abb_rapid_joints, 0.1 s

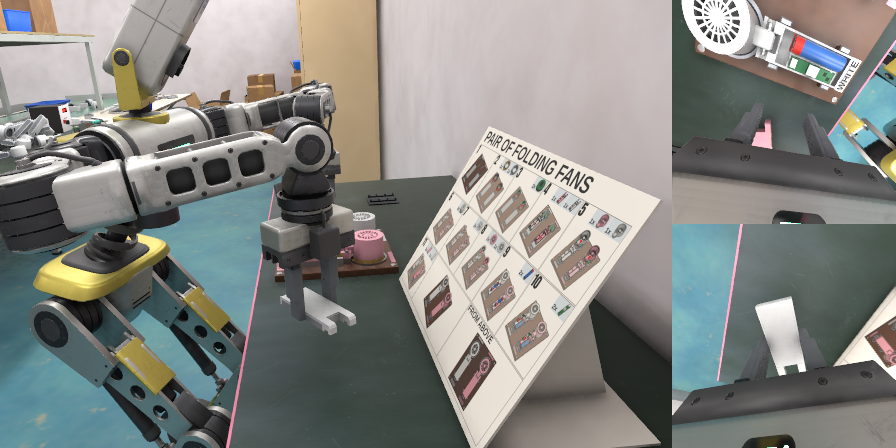R joints 98 53 -89 91 -86 97 73, 483 -285 835, 0 0 -100, 57 82 0, 40. L joints 100 53 -91 131 99 -91 17, 323 169 817, 0 0 -100, -88 -48 0, 57. Torso joints 228. Base. Camera 707 -847 1155, -30 89 -33, 95 30 -5
T_ROB_R: MoveAbsJ [97.7,52.5,-89.2,90.6,-85.6,96.7,73.0], vmax, fine, tool0;
T_ROB_R: g_MoveTo 39.9;
T_ROB_L: MoveAbsJ [100.0,52.8,-90.7,130.7,99.3,-91.4,16.8], vmax, fine, tool0;
T_ROB_L: g_MoveTo 57.2;
Set_torso [227.7];
Set_base [0.0,0.0,0.0];

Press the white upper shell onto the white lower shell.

T_ROB_R: MoveAbsJ [97.3,49.5,-88.1,98.8,-84.0,96.7,76.2], vmax, fine, tool0;
T_ROB_R: g_MoveTo 32.5;
T_ROB_L: MoveAbsJ [99.3,64.6,-90.7,135.4,98.3,-92.4,16.0], vmax, fine, tool0;
T_ROB_L: g_MoveTo 65.2;
Set_base [0.2,-0.1,0.0];
